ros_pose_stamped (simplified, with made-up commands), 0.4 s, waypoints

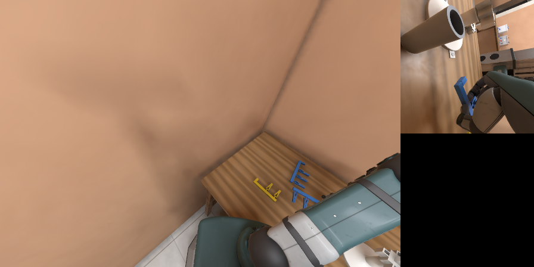R 275 -334 54, 24 47 -85, -92 39 -5, 3, tips 18 33 106, 18 58 108, 6 44 63. Base. Head 8 46. Camera 20 183 719, 68 9 -72, 13 -99 0
pose: {position: {x: 0.2755, y: -0.3339, z: 0.0541}, orientation: {x: -0.538, y: 0.797, z: 0.130, w: 0.241}}
gripper: {position: 0.0027}
thumb: {thumb_x: 0.0180, thumb_y: 0.0334, thumb_z: 0.1064}
index: {index_x: 0.0183, index_y: 0.0582, index_z: 0.1076}
middle: {middle_x: 0.0064, middle_y: 0.0439, middle_z: 0.0631}
base: {forward: 0.0000, left: 0.0000, turn_left: 0.000}
head: {pan: 0.133, tilt: 0.810}

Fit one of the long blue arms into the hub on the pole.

pose: {position: {x: 0.2527, y: -0.3029, z: 0.1197}, orientation: {x: -0.652, y: 0.615, z: 0.168, w: 0.411}}
gripper: {position: 0.0005}
thumb: {thumb_x: 0.0188, thumb_y: 0.0454, thumb_z: 0.1004}
index: {index_x: 0.0213, index_y: 0.0452, index_z: 0.1006}
middle: {middle_x: 0.0064, middle_y: 0.0453, middle_z: 0.0626}
